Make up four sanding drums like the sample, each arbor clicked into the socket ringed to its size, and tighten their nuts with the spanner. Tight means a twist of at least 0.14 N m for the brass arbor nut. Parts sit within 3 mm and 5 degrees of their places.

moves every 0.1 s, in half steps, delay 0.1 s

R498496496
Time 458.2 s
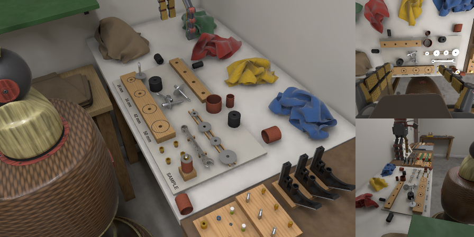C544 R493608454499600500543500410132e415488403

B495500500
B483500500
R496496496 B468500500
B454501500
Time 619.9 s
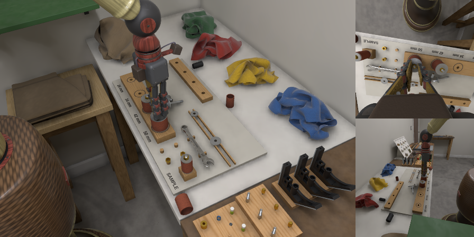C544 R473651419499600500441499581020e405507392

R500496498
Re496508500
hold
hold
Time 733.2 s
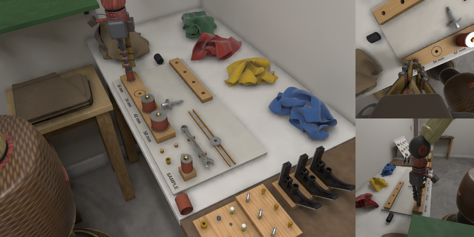C544 R445652480500600500499500400012e398508421

R498496498502542500500
R498496498502540500500
R498496498500500500500
hold
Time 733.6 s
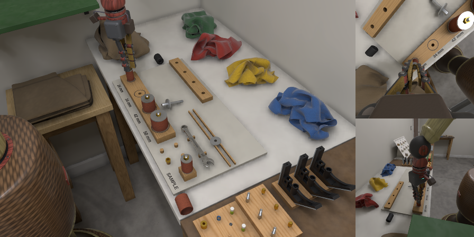C544 R445652480500600500469500405012e398508421

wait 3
R500496498500498500513
hold
hold
R498496498502500500500
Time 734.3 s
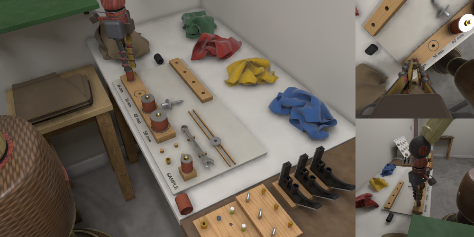C544 R445652480500600500476500403011e398508421

hold
hold
R500498496
hold
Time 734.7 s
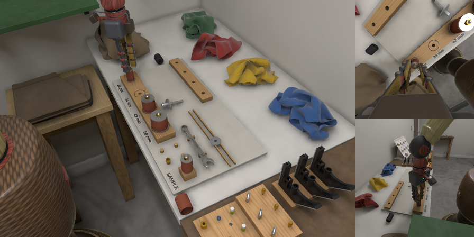C544 R445652480500600500476500403025e398508420

hold
R498494498
R500484496500498500500
R502472496500494500500
R510462490498470500500
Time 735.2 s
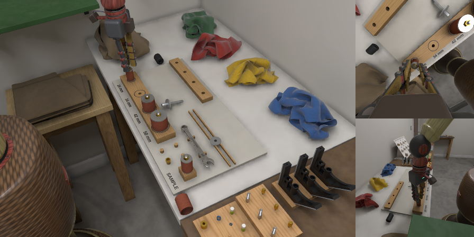C544 R445651480500600500477500403025e398508420

R518462482496444500500
R526474478494426502500
R530488476492416504500
R532500476492412504500
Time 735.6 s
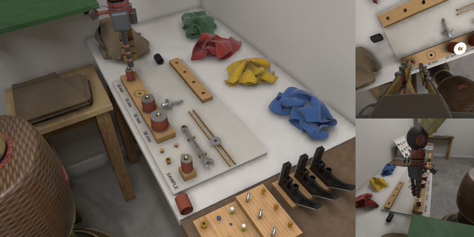C544 R449645476499600497519498402025e398506417

R532504476494412506500
R530508476494410506500
R530508476494410506500
R530508476494412508500
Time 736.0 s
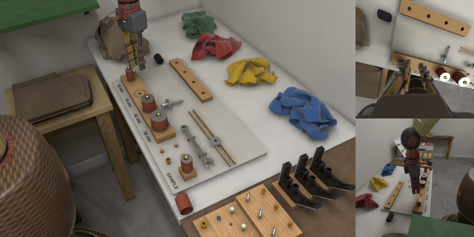C544 R457647472498600492575496434025e403508418

R530508476496412510500
R530508476496412512500
R530510476496412512500
R532508476496412512500
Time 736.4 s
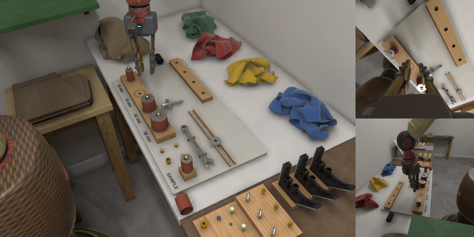C544 R464649467496599487600504502025e409511420

R530508474496412514500
R530508476498412514500
R530510476498412516500
R532508476498412518500
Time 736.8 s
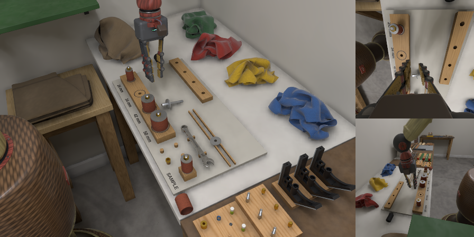C544 R470652463495598483582514555025e413514421

R532508476498412518500
R532508476498414520500
R530510474498414520500
R530508476500414522500
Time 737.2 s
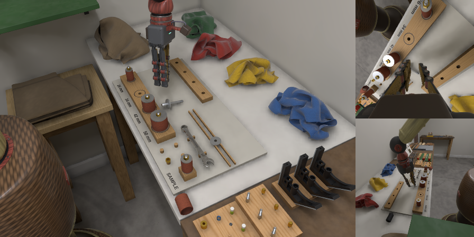C544 R478655458493597477523524594025e420519422

R528508476500414524500
R528508478500420522500
R524506480502430520500
R516504486502450516500
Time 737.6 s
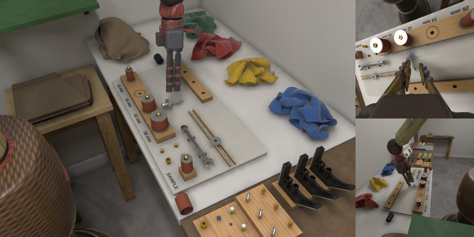C544 R484657454491596473469523592025e424522423

R510500490500470508500
R504498494500486504500
hold
hold
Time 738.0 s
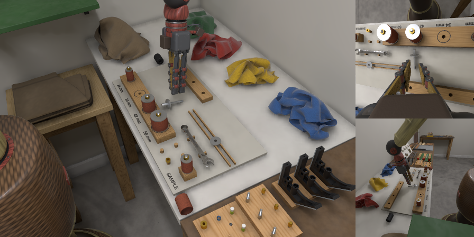C544 R486657453490595472449520584025e427523423

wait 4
R498510494498502500491
R496524490
R494538486498502500500
R494540484500502500500
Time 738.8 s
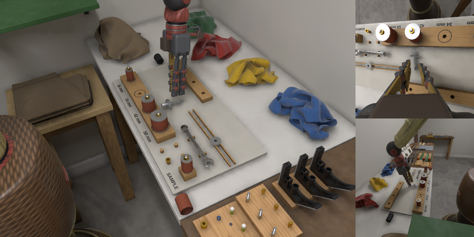C544 R485661452490595471451521584025e428526424

R494534486
R496520490
R498508494
hold
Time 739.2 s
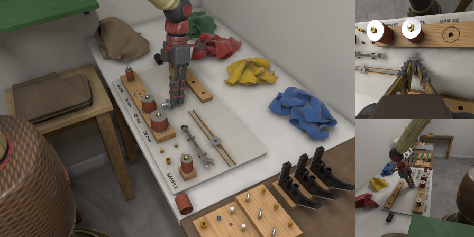C544 R485668449489595471451521585016e430528424

R498496498
R498496498500500500485
hold
hold
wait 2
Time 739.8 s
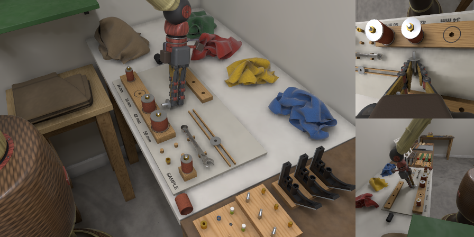C544 R484668449489595471451521585016e430528424

hold
hold
hold
hold
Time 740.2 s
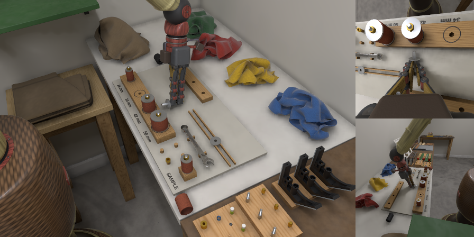C544 R484668449489595471451521585007e430528424

hold
hold
hold
R500484498
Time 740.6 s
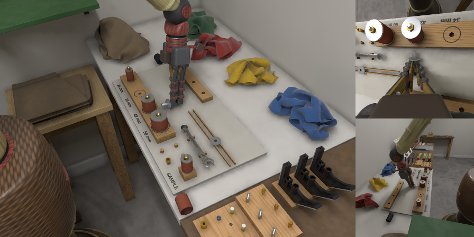C544 R484668449489595471451521585007e430528424

R498466498
R496442496492504498500
R490428494482508494500
R484434492468514488500
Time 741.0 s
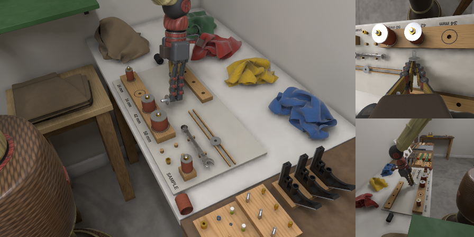C544 R484660449490594468453524585007e426524424

R480450490456520482500
R480466488452520476500
R480472488454516470500
R480474488458512464500
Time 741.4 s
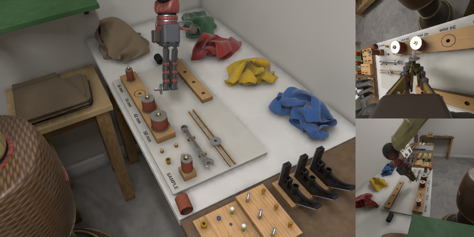C544 R480651447497581442469555578007e422526433

R478474488462508458500
R478476488466502454500
R480478490470498452500
R482480492476494450500
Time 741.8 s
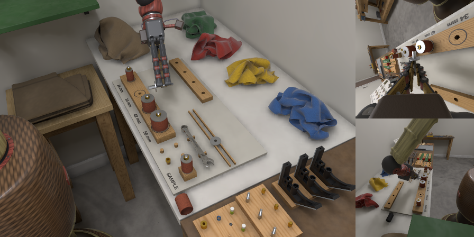C544 R476646445517561423494579561007e415529441

R482484492482492448500
R480484492488488446500
R480484494492484446500
R478486500498480448500
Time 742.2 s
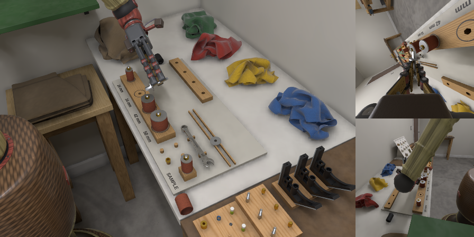C544 R472643444543540419522583552007e406531446

R474488508502476450500
R472490514508474452500
R470492518512470454500
R472496520516468458500
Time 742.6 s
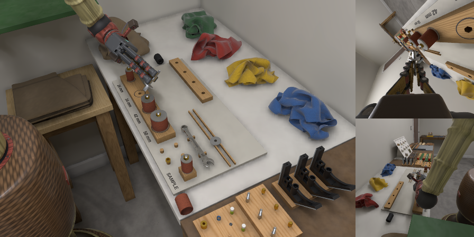C544 R468641446566523428538572558007e399533449

R470502520520466460500
R472510520526466464500
R472516520528464468500
R472520520530462474500
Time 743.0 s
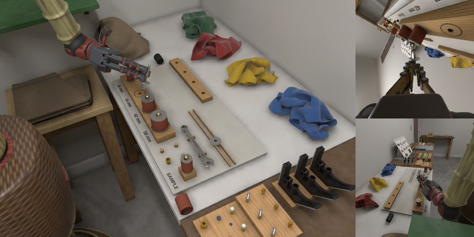C544 R462642451586510450540549577007e390536451

R472522520532460478500
R470522518536460482500
R472522518536460486500
R474520516534462492500
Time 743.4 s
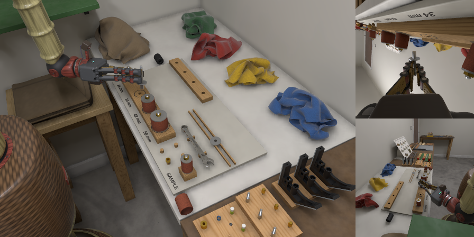C544 R456647456598502478521523595007e383542452

R478518514530466496500
R484518510522476498500
R492520504512488498500
R498514500504496500500
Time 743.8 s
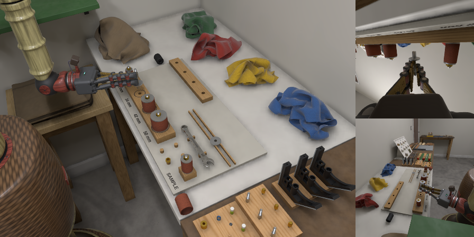C544 R451652459600500503497501600007e380548452

R500502498
hold
hold
hold
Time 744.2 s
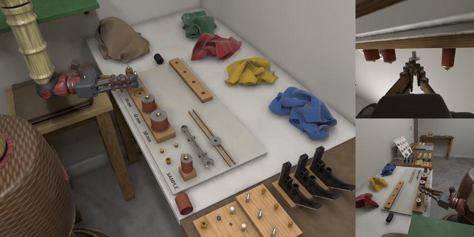C544 R451654460600500504496500600007e380549452

hold
hold
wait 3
R500504494500498498500
R500510492
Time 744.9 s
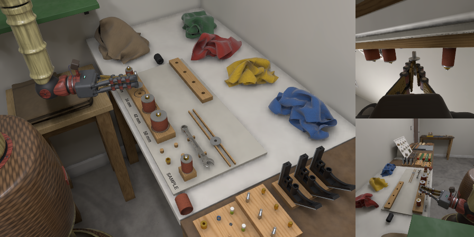C544 R451654459600500504496500600007e380549452

R502514492
R500512494
R500512496
R498508498
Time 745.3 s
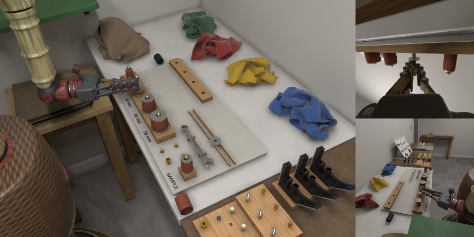C544 R451657459600499505495500600007e382553453

hold
hold
R500498498
hold
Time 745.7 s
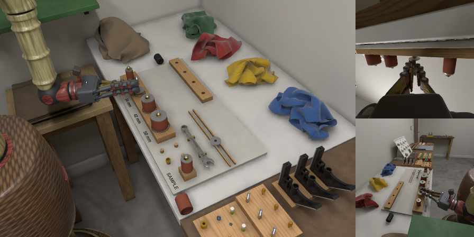C544 R451658459600500505495500600007e382554454

hold
R498502498
R498510498
R500514498
R500514498
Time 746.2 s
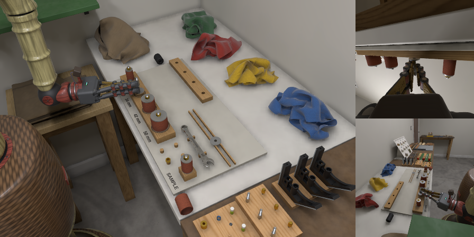C544 R451660459600499505495500600007e382556455

R500512498500500502500
R500510498500500504500
R500516498
R500520498500498508500
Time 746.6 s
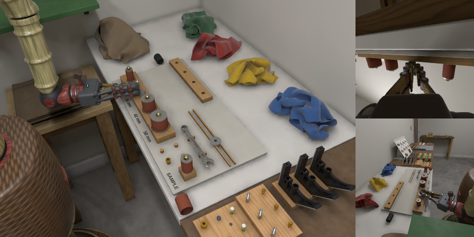C544 R451662459600499505495500600007e382558455

R500522498
R500524498
R500522498
hold
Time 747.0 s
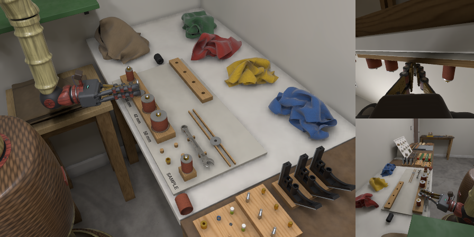C544 R451662459600499505495501600007e383559456

R498522498500500510500
hold
hold
R500516496500498508500
R500508496500498506500
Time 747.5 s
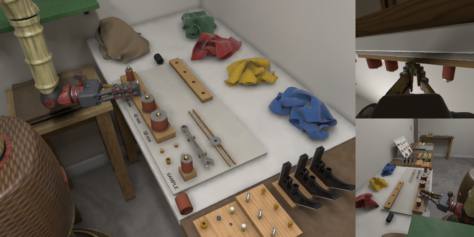C544 R451662459600499504496501600007e382559456

R498500496500500504500
R498494498502500502500
R498492498
hold
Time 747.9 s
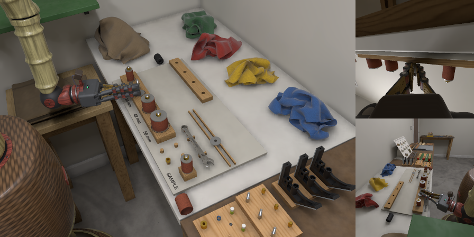C544 R451662459600499505495501600007e382558455

hold
hold
hold
R498494498
R498496498500500500517
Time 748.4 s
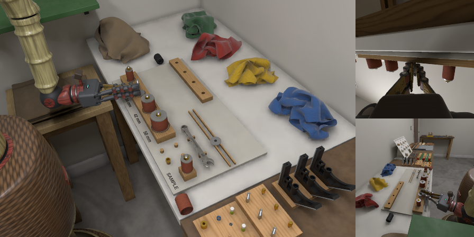C544 R451662459600500505495501600007e382558455

hold
hold
hold
R500500496
hold
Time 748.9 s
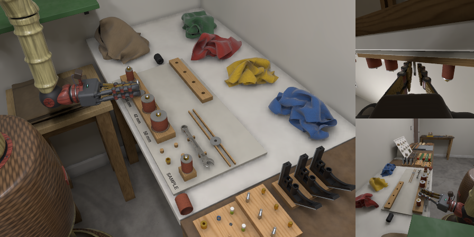C544 R451662459600499505495501600020e382557455

R500498496
hold
hold
R486494496
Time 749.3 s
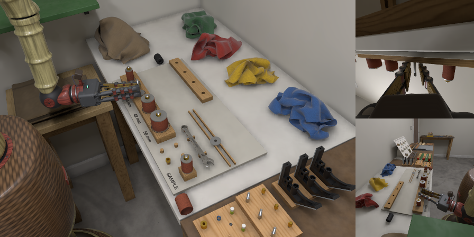C544 R451662459600500505495501600024e382557455

R476484498502500502518
R476458504506504508500
R488432512512508516500
R504414520518512528500
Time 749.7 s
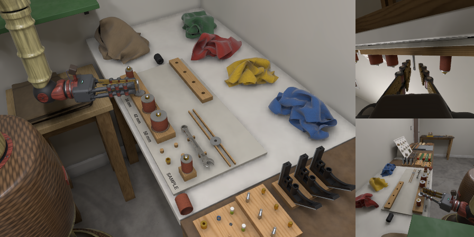C544 R448657460600503503497498600026e378552454

R518412526522516536500
R524438532526520540500
R526470536528522542500
R526496540528522544500
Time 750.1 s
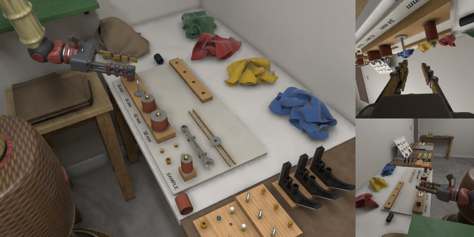C544 R451643466595530494512482598042e377524438

R526508540528520544500
R524512540528520544500
R520514542528520544500
R520514546530520544500
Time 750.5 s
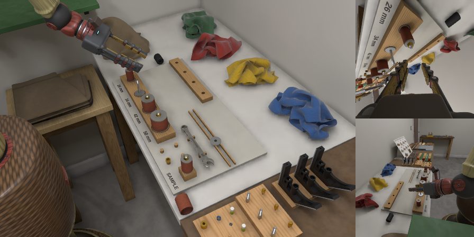C544 R456645475579560489535470589042e382514431

R520516546530520546500
R520516548530518546500
R518520548528518544500
R518520548528520544500
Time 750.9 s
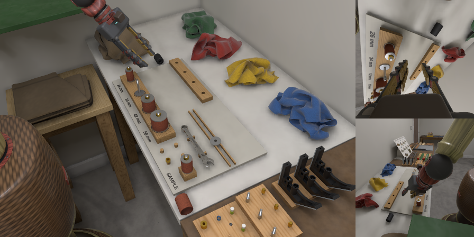C544 R461650486553584495558468575042e390511429

R518522548528520546500
R518520548530520546500
R518522546530520544500
R518522546530520544500
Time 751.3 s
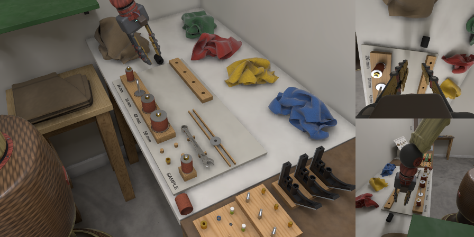C544 R465655498524597508578476558042e402512431

R516522546528518544500
R514520544528518542500
R510518538526516538500
R504512528520510528500
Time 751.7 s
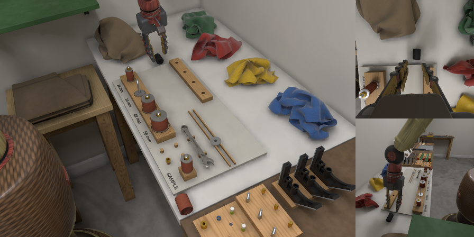C544 R470659508497597526590492542042e416520433

R500506516512506518500
R496502504506502510500
hold
hold
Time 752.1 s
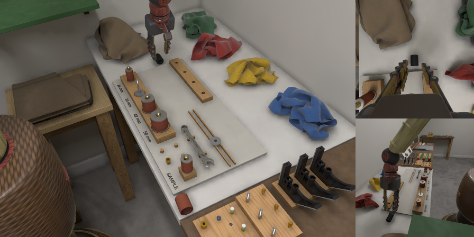C544 R470661512487593533592500538042e422525433

hold
hold
hold
R498496498
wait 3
R496506502
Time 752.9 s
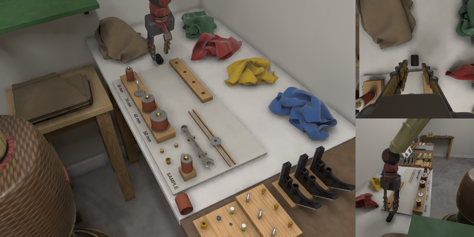C544 R470661512487593533592500538042e422525433

R494518508
R494532512
R494534514
R492528510
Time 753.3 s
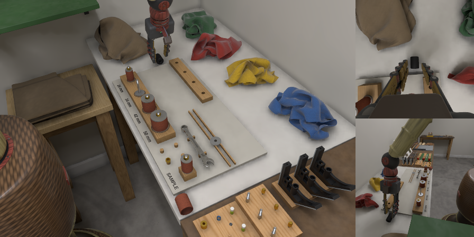C544 R469666514487593533592500538042e423528436

R494516504500500500500
R498504500
hold
hold
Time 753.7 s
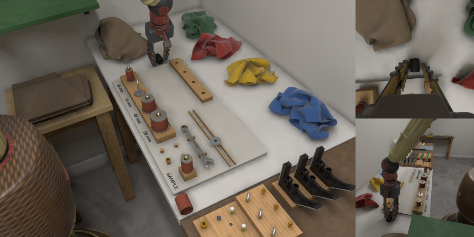C544 R469670516486593533592500538042e424531438

R498496498500500500479
hold
hold
hold
R500496496
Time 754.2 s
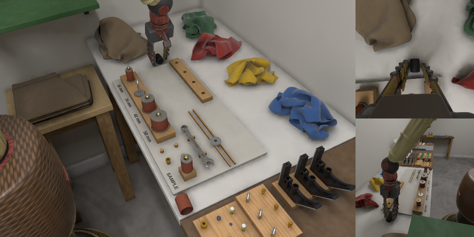C544 R469670516486594533592500538039e424532438

hold
hold
hold
R498496498500500500493
